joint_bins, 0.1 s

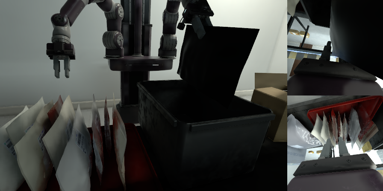R joints 44 -7 61 84 48 29 -85, 418 -422 276, 51 1 -86, -2 100 0, 24. L joints -15 1 36 77 -25 25 35, 587 85 437, 68 0 -73, 0 100 0, 28. Torso joints 356. Camera 1060 -272 394, -91 27 -32, 27 96 3

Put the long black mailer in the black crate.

128 128 128 128 128 128 128 65 129 128 128 128 129 128 126 56 128
